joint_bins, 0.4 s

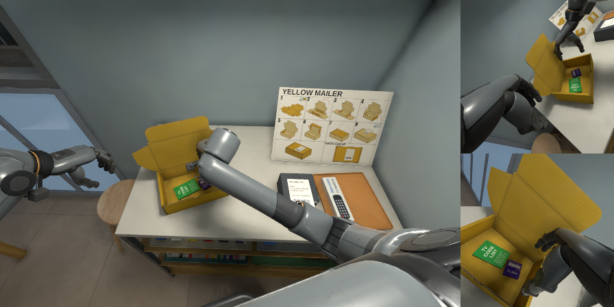R joints 17 21 -38 110 4 -79 40, 546 -70 135, 0 0 -100, 99 14 0, 82, tips 17 -2 124, 28 94 125, 6 98 125, -17 97 121. L joints 9 61 -13 124 69 -59 -6, 529 230 220, 7 -8 -99, -72 69 -11, 34, tips 17 -22 124, 26 -72 125, 6 -72 125, -15 -72 121. Torso joints 792. Base. Head -17 50. Camera 124 -22 693, 61 -19 -77, -29 -96 0

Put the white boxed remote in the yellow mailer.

100 131 140 149 98 108 160 178 128 135 129 128 126 128 128 125 128 128 125 128 128 128 128 127 128 128 127 89 128 128 128 128 128 128 128 128 128 128 128 128 128 128 128 128 128 128
